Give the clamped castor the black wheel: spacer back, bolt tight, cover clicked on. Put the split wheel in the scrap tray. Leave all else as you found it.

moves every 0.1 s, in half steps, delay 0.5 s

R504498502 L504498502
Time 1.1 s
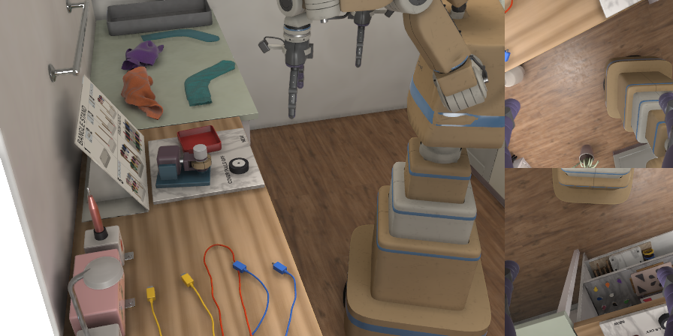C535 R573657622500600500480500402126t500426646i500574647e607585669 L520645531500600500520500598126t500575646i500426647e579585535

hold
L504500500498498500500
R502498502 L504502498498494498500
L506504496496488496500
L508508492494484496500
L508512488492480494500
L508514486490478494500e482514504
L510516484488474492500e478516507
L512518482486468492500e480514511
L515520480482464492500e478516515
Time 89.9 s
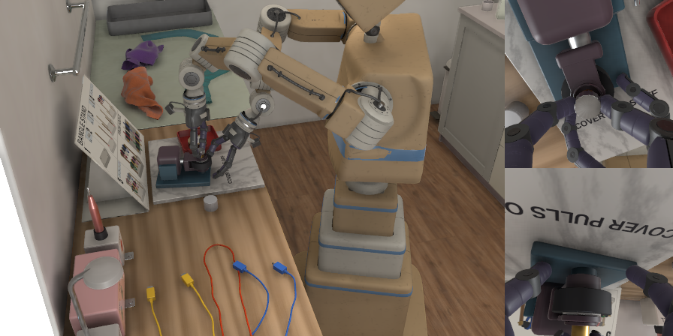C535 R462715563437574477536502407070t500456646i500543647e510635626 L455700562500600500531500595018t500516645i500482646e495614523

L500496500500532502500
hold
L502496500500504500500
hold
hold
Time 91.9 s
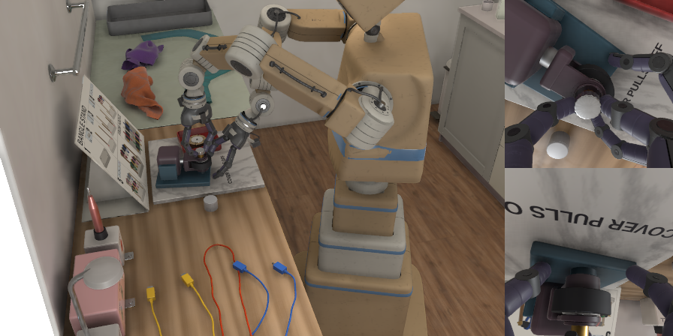C535 R462715563437574477537502407070t500456646i500543647e510635626 L455700562500600500579500562017t500516645i500483646e496612524

hold
Rt500499501
hold
hold
L500494500
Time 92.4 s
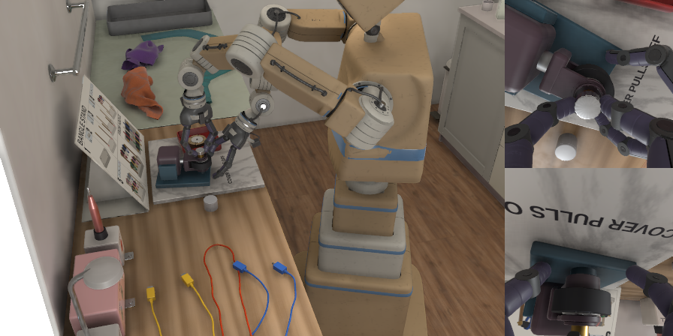C535 R462715563437574477537502407070t500456646i500543647e510635626 L455700562500600500585500553017t500516645i500483646e496611524

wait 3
L502494500502514502500
L502494500502524500500
L502494500500520500500
Rt500499500
hold
hold
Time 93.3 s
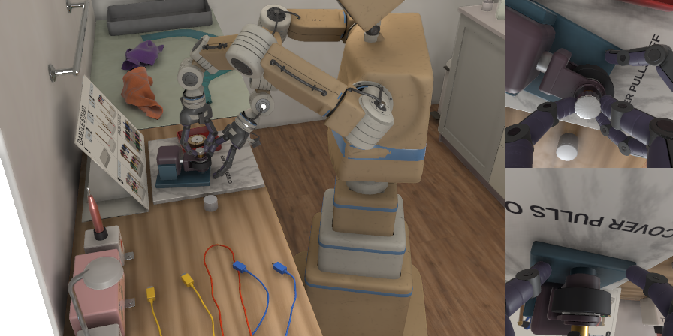C535 R462715563437574477537502407070t500456646i500543647e510635626 L455700562500600500585500552017t500516645i500483646e496611524

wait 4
L502494500500516500500
L502494500500526500500
L502494500500520500500
hold
L502494500500504500500
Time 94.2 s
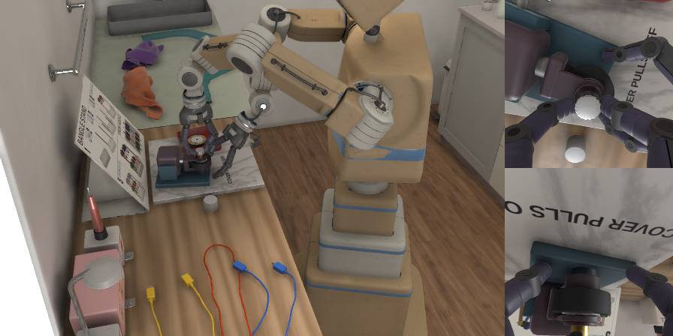C535 R462715563437574477537502407070t500456646i500543647e510635626 L455700562500600500590500543017t500516645i500483646e497611524

hold
Lt500475488i500536479
Lt500491497i500514495
Lt500501500i500499500
Lt500503500i500497500
